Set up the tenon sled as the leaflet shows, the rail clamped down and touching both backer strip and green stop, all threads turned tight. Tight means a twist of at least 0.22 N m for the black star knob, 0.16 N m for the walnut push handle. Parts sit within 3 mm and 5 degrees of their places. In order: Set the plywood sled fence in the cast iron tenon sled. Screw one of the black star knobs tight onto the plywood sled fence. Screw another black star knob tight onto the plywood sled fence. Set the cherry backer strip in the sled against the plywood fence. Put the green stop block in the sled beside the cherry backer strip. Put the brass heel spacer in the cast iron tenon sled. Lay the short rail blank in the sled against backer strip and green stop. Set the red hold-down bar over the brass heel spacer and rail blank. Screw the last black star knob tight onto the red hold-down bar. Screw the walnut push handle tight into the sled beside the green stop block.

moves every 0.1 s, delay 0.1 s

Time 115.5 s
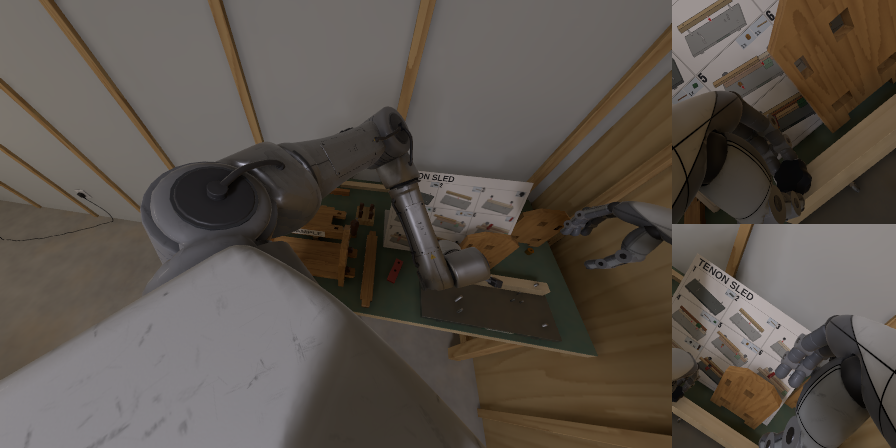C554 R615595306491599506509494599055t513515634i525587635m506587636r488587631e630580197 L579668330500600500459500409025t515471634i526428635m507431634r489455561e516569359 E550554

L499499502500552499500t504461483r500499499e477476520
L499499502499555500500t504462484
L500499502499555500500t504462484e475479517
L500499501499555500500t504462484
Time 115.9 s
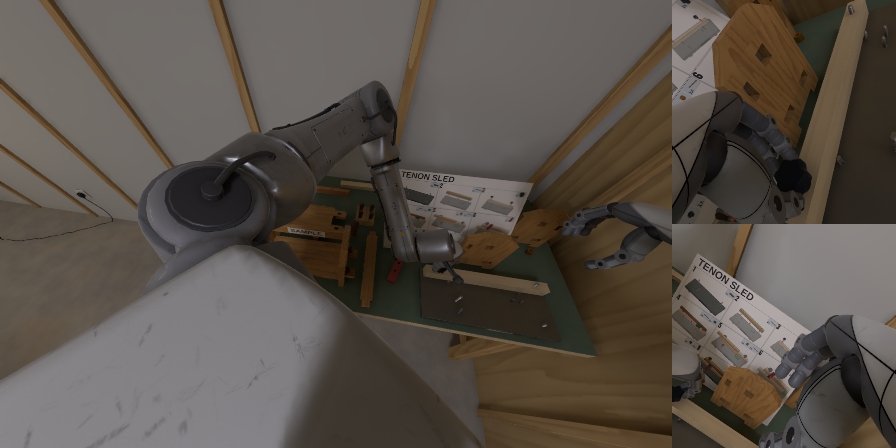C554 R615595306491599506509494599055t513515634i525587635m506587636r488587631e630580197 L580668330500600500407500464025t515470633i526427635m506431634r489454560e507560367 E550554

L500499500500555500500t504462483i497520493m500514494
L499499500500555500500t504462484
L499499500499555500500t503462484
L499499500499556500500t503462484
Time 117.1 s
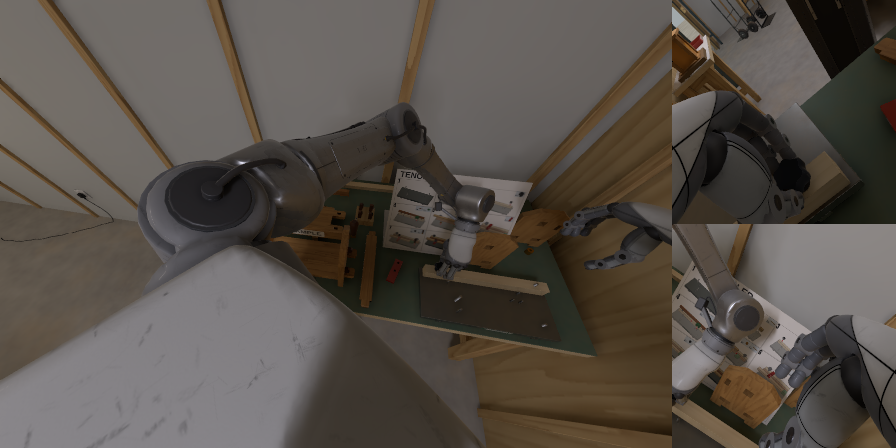C554 R614595306491599506509494599055t513515634i525587635m506587636r488587631e629580197 L580668330501600499538500593025t515469633i525426635m505430634r489454560e522567355 E550554

L496499500502549501500t502464485
L496499501502539501500t502464484
L496499502501529501500t502463484
L496499502501522500500t502463484m501515494
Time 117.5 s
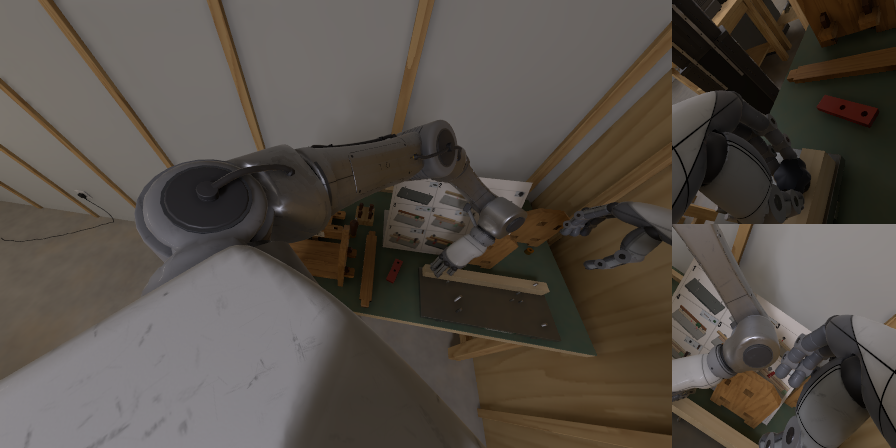C554 R614595306491599506509494599055t513515634i525587635m506587636r488587631e629580197 L580668330500600499586500550025t515470633i526426635m505430634r489454560e535568342 E550554

L497499502501514500500t502463484
Lt502463484
L497499503t502463484
Lt502463484
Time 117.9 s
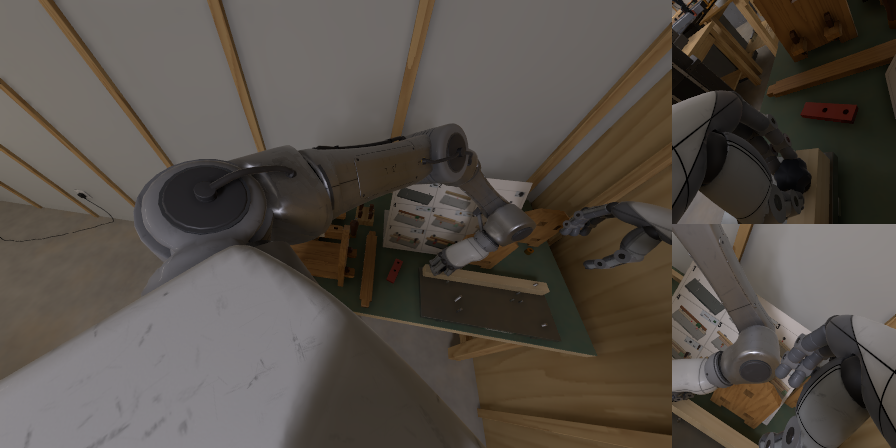C554 R614595306491599506509494599055t513515634i525587635m506587636r488587631e629580197 L580668329499600499594501534025t515470634i526426635m507430634r489454560e538567338 E550554

Lt502463484
Lt500480494i498511497m500508497
Lt500501500i500501500m500501500
Li500499500m500499500
hold
Lt500499500i500499500m500499500
Lt500500499i500499500m500499500
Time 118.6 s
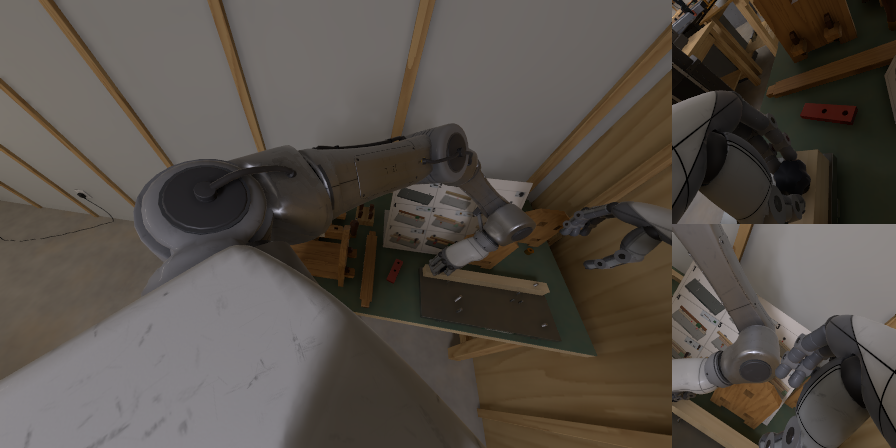C554 R614595306491599506509494599055t513515634i525587635m506587636r488587631e629580197 L580668330499600500594501534030t515473634i526425635m506428635r489454560e538567338 E550554

Lt499503500i500495500m501495500r500500501
Lt499508500i500492500m501491500r500502505
Lt499508500i499494500m501491500r500503507
Lt499504500m500495500r500503507
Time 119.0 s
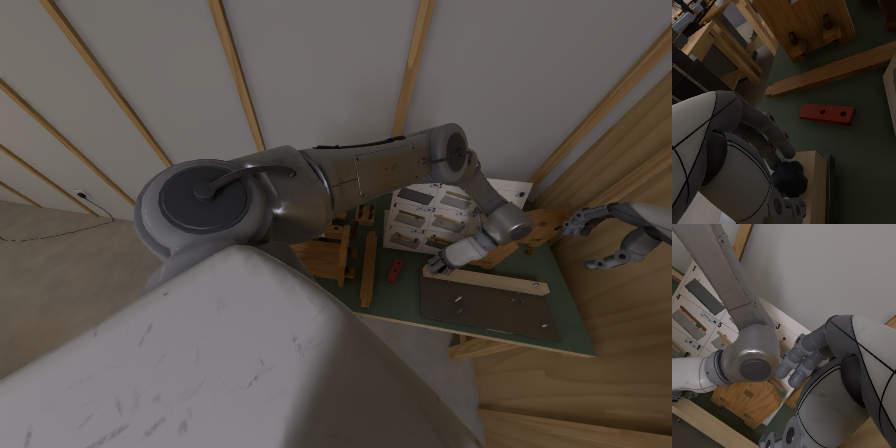C554 R614595306491599506509494599055t513515634i525587635m506587636r488587631e630580197 L580668330499600500594501535044t514479634i526418635m507419635r489456564e538567338 E550554

Li499501500m500499500r500501506
Li500502500m500501500r500500504
L498499499500494500500
L498499500500482500500t500499500r500500501
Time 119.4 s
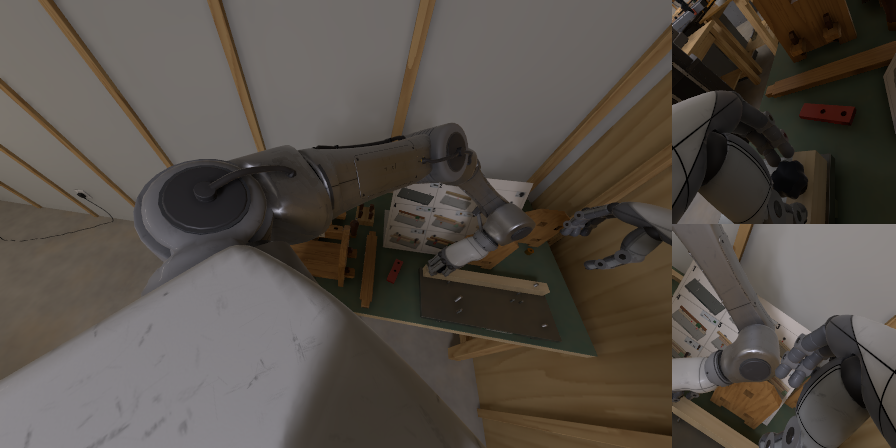C554 R614595306491599506509494599055t513515634i525587635m506587636r488587631e629580197 L580668330499600500593501538045t514480634i526419635m507419635r489457570e538567339 E550554

L499500501500467499500r500500501
L499500501500455499500
L498499501500448499500
L498499501499446499500
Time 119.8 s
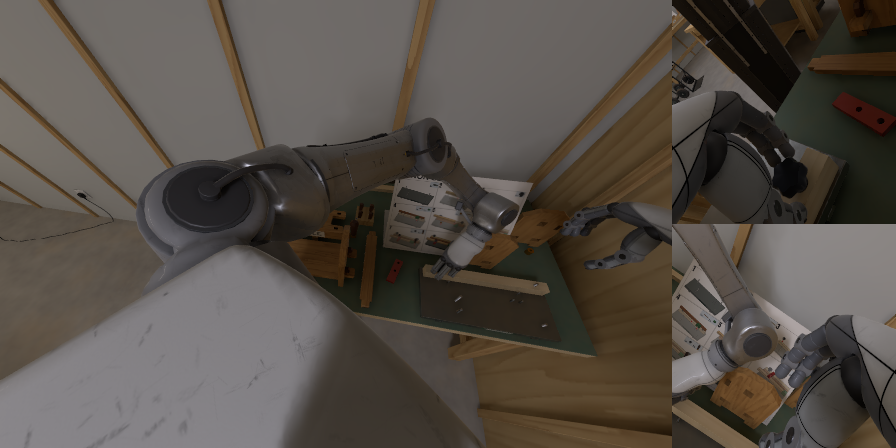C554 R614595306491599506509494599055t513515634i525587635m506587636r488587631e629580197 L580668330500600501555499584044t514479634i526419635m507419635r489457571e528569349 E550554

L498498501499445499500
L498498501499445499500
L498498501499445499500
L498498501499445499500
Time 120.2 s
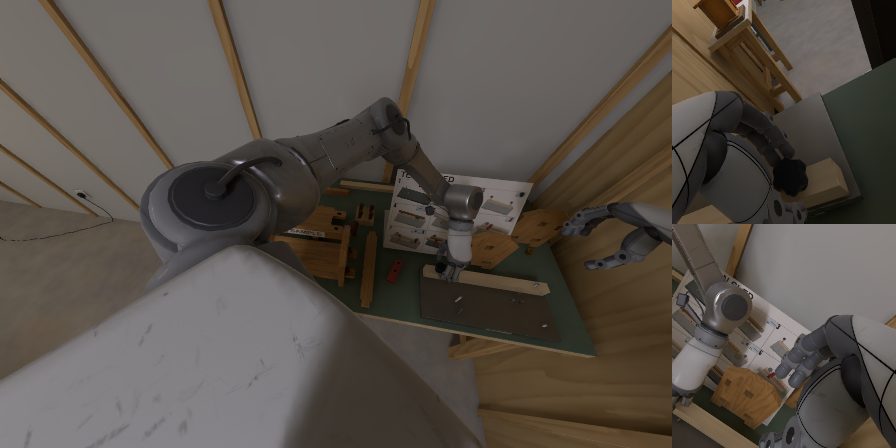C554 R614595306491599506509494599055t513515634i525587635m506587636r488587631e630580196 L580668330499600501478499598044t514479634i526419635m507419635r489457571e511567363 E550554

L497499500499444498500
L497499500500445498500
L498498499500446498500
L499498498500445498500
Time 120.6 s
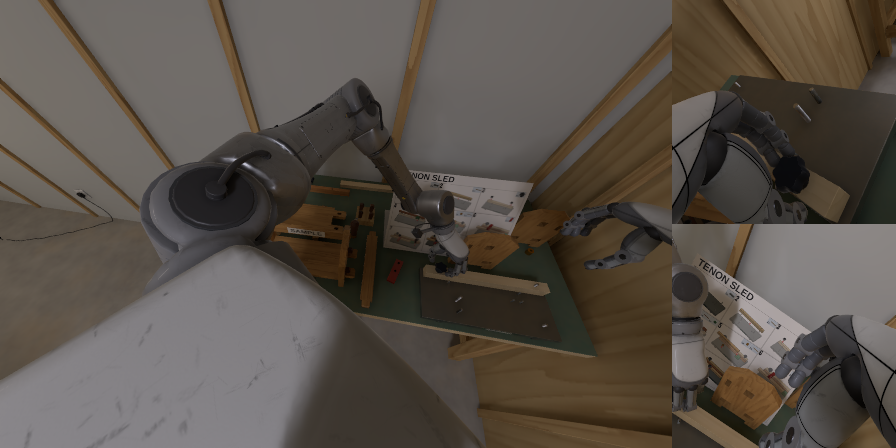C554 R615595306491599506509494599055t513515634i525587635m506587636r488587631e630580196 L580668331499600500414499551044t514479634i526419635m507419635r489457571e501560369 E550554

L499498498500445499500e516483495
L498498499500445499500
L496499499501445500500e514511492
L496500499502446500500e518520488
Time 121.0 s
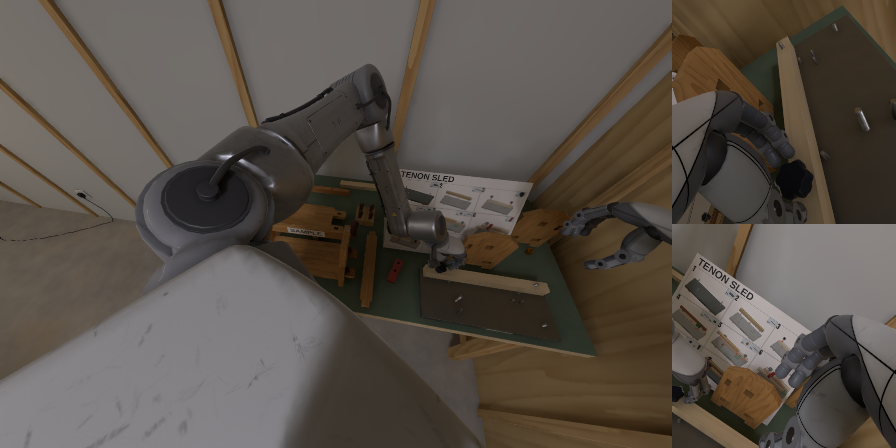C554 R615595306491599506509494599055t513515634i525587635m506587636r488587631e630580197 L580668331500600498404500473044t514479634i526419635m507419635r489457571e505557368 E550554

L496501498502446501500e525522483
L497500497502445501500e529522479
L497500496502451501500
L499499496502461501500e520520482
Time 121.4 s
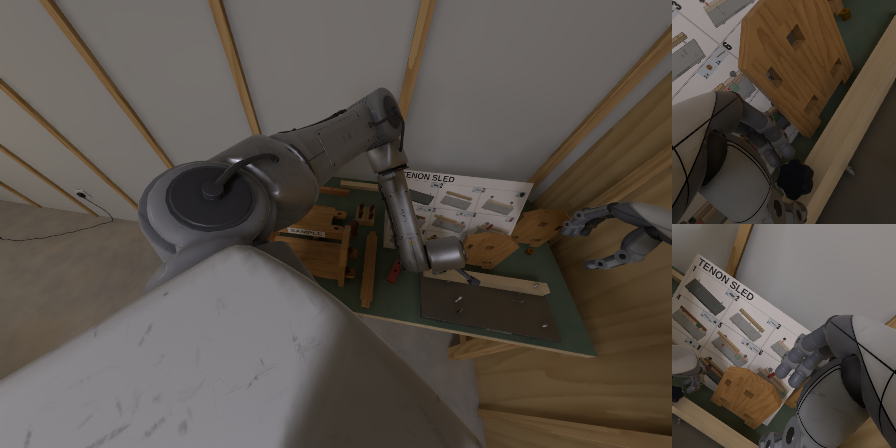C554 R615595306491599506509494599055t513515634i525587635m506587636r488587631e630580197 L579668331501600498450499414044t514479634i526419635m507419635r489457571e514567361 E550554

L498499497502470501500e516514485
L498499498502478500500
L499499499501486500500t500498500i500503500m500503500
L499499499t501494500i500506500m500506500
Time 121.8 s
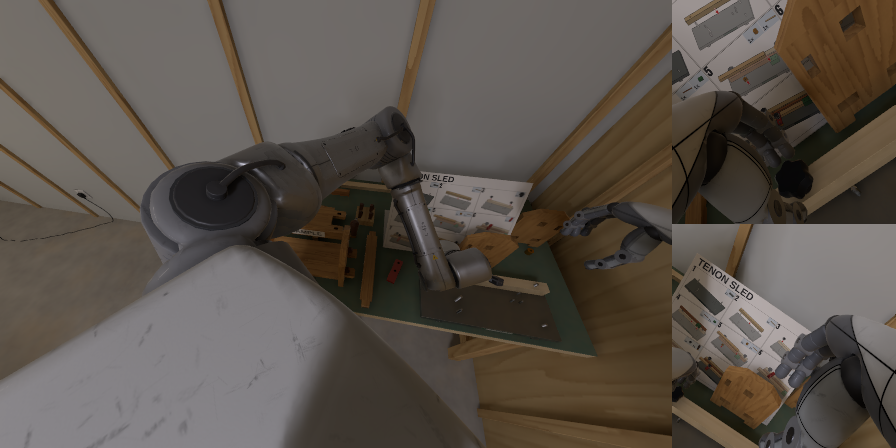C554 R615595306491599506509494599055t513515634i525587635m506587636r488587631e630580197 L579668330501600500480500402044t514479634i526419635m507419635r489457571e518571357 E550554

Lt501491500i500509500m500509500
Lt502490500i500510500m500511500
Lt500497500i500501500m500501500
Lt501483495i499507497m499505497r500500498
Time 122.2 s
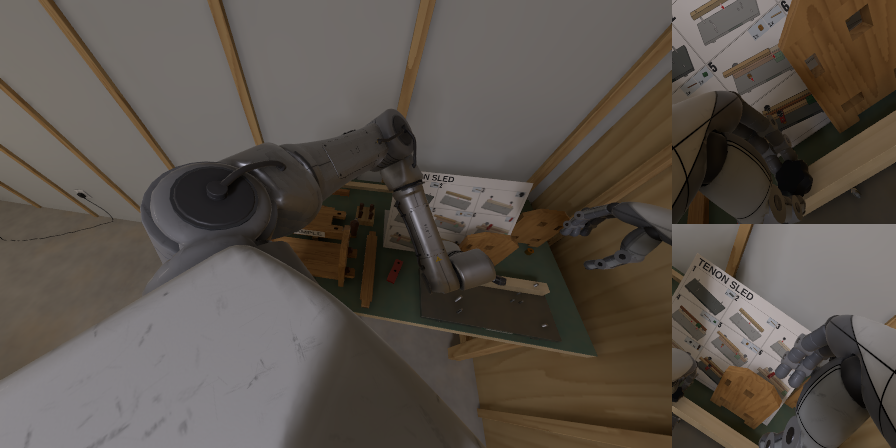C554 R615595306491599506509494599055t513515634i525587635m506587636r488587631e630580197 L579668330500600500483500402029t515473634i526427636m507429635r489457571e519572356 E550554

L499499500500499500500t503468488i497515495m499511494r500500497
L499499500t504462484i497519494m499515493r500500497
Lt504464485m500512495r500500497
Lt504462484i497523493m500515495r500500497
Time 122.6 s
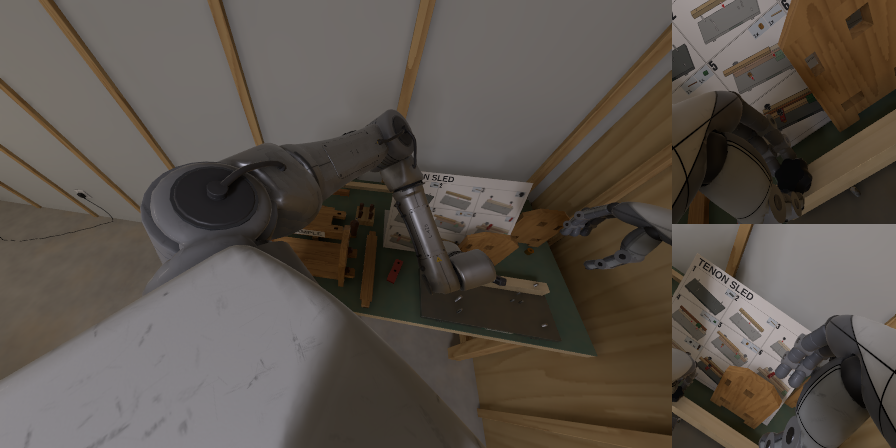C554 R615595306491599506509494599055t513515634i525587635m506587636r488587631e630580197 L579668330500600500483500401025t515470633i526426635m506431633r489457568e519572356 E550554

Lt504462484r500500497
Lt504462483r500500497
Lt504462483r500499497
L500499501500507500500t504462483r500499497
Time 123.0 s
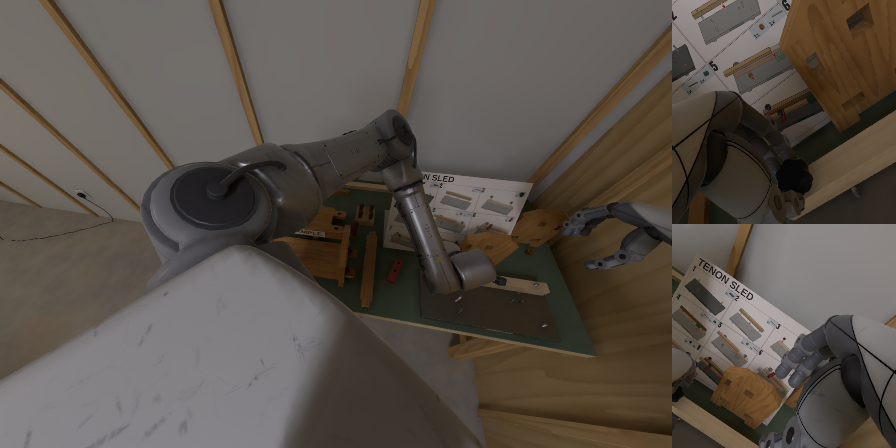C554 R615595306491599506509494599055t513515634i525587635m506587636r488587631e630580197 L579668330500600500483500401025t515470634i525427635m506432634r489457565e519572356 E550554

L500499501500519500500t504462484m500513494r500499497e495490507
L500499502500532500500t504462484r500499498
L500499503500544500500t503463484i498522493e483479517
L500499502500552499500t503463485i498521493m499512495r500498499
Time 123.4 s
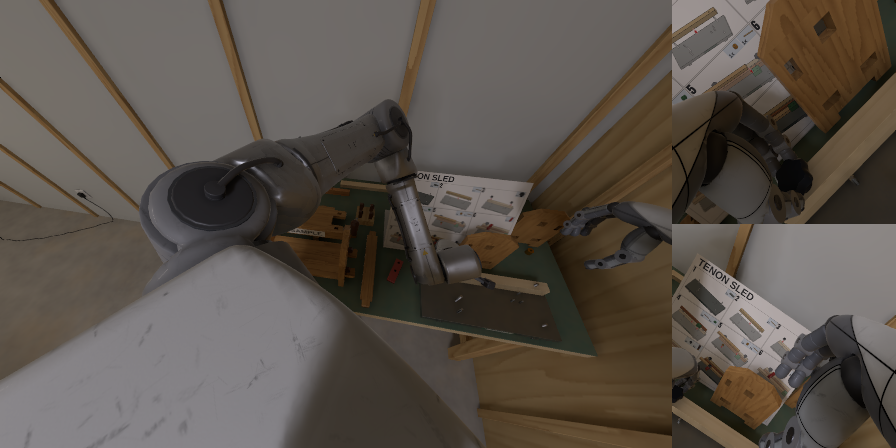C554 R615595306491599506509494599055t513515634i525587635m506587636r488587631e630580197 L579668330500600500443500418025t515470634i526427635m507432634r489455561e515566361 E550554

L500499502499555499500t503464485i497520493e475478519
L500499501499555500500t503465486m499511495
L500499501499555500500t503466486e476487514
L500499500499556500500t502466487i497520494
